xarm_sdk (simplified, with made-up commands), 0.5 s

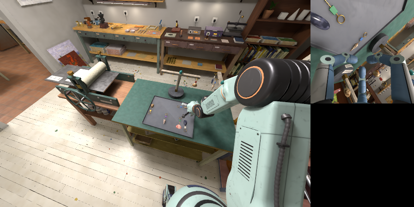R 586 100 129, 66 20 -73, 67 28 68, 25, tips 0 -21 133, 18 10 132, -18 10 132. Base. Camera 43 229 767, 62 16 -77, 24 -97 0
arm.set_servo_cartesian([586.4, 100.1, 129.2, 136.9, 3.0, 110.0])
arm.set_gripper_position(147)
arm.move_thumb(0.0, -20.6, 132.9)
arm.move_index(17.6, 9.9, 132.5)
arm.move_middle(-17.6, 9.9, 132.4)
base.move(0.0, 0.0, 0.0)

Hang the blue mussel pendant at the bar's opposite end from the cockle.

arm.set_servo_cartesian([554.0, 99.9, 112.7, 150.2, 13.4, 126.7])
arm.set_gripper_position(151)
arm.move_thumb(0.0, -21.4, 132.4)
arm.move_index(17.9, 9.9, 132.3)
arm.move_middle(-17.8, 9.9, 132.2)
base.move(0.2, 0.1, 0.0)
